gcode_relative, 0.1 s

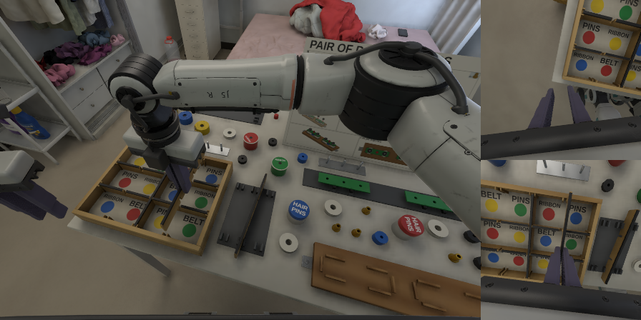R 399 131 85, -1 -1 -100, -27 -96 1, 4. L 332 395 92, 0 -1 -100, 9 -100 1, 30. Base. Head 0 52. Camera 145 0 506, 62 0 -79, 0 -100 0

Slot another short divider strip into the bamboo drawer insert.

T1 G91 G1 X-0.6 Y1.4 Z0.3 A0.0 B0.0 C0.0 S0.0
T2 G91 G1 X-0.7 Y0.6 Z0.5
